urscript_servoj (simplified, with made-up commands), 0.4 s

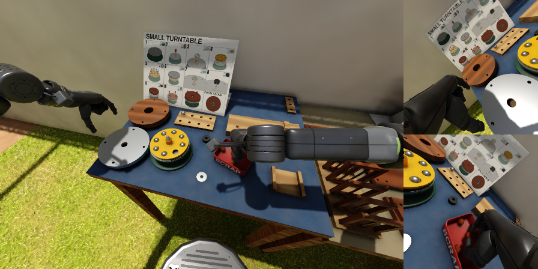R joints 97 36 -94 127 48 -84 88, 449 -68 31, 0 0 -100, 99 12 0, 6, tips 18 32 107, 18 61 108, 6 46 63, -10 43 56, -22 42 51. L joints 101 81 -84 105 88 -60 7, 502 397 103, 0 0 -100, -95 30 0, 56, tips 15 2 125, 15 -95 125, 7 -43 75, -10 -41 66, -21 -39 60. Torso joints 185. Base. Head 6 40. Camera 156 10 464, 65 7 -76, 10 -100 -1
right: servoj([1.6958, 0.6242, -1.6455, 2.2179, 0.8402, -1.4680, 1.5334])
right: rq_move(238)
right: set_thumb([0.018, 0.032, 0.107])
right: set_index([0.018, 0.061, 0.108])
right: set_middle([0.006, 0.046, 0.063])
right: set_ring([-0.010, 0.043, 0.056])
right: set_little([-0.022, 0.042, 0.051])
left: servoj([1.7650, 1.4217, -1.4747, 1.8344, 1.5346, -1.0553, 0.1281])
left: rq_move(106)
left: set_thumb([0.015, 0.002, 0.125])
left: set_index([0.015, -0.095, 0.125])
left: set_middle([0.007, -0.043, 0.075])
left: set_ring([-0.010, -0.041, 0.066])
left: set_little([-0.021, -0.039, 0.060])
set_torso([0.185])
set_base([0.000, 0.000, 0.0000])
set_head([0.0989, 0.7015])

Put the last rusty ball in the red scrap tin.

right: rq_move(231)
right: set_thumb([0.018, 0.029, 0.107])
right: set_index([0.018, 0.062, 0.108])
right: set_middle([0.006, 0.045, 0.063])
right: set_ring([-0.010, 0.043, 0.055])
left: set_index([0.015, -0.096, 0.126])
set_base([0.000, 0.000, 0.0001])
